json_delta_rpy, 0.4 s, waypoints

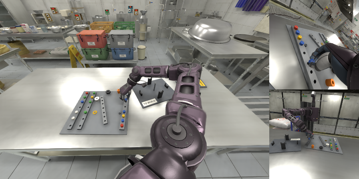R 390 -344 55, 2 5 -100, 32 95 5, 9, tips 13 29 104, 20 50 105, 5 50 105, -8 36 47, -18 35 43. Base. Head -52 44. Camera 100 -68 529, 44 -56 -70, -79 -61 0

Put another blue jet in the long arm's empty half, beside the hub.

{"arm": {"position": {"x": 1.0, "y": -0.5, "z": -18.5}, "rotation": {"roll": 0.0, "pitch": 0.1, "yaw": 0.0}, "grip": 0.00, "thumb": {"thumb_x": 1.1, "thumb_y": 22.0, "thumb_z": -9.0}, "index": {"index_x": -2.0, "index_y": -10.8, "index_z": -4.0}, "middle": {"middle_x": 0.1, "middle_y": -11.7, "middle_z": -4.9}, "ring": {"ring_x": -0.8, "ring_y": 0.8, "ring_z": -0.8}, "little": {"little_x": 0.5, "little_y": -0.8, "little_z": 0.5}}, "base": {"forward": 0.1, "left": 0.0, "turn_left": 0.0}}
